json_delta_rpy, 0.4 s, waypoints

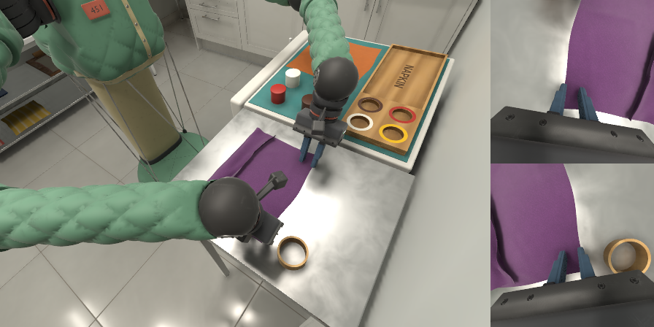R 898 -178 17, -3 34 -94, 100 8 0, 22. L 881 31 16, 3 -34 -94, -100 -9 0, 22. Camera 1054 -334 532, -46 39 -80, 74 66 -10

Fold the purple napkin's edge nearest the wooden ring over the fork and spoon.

{"right": {"position": {"x": -5.8, "y": 0.1, "z": -3.5}, "rotation": {"roll": 0.1, "pitch": 0.1, "yaw": 0.0}, "grip": 0.09}, "left": {"position": {"x": -5.1, "y": -0.6, "z": -3.3}, "rotation": {"roll": 0.1, "pitch": -0.4, "yaw": -0.1}, "grip": 0.13}}
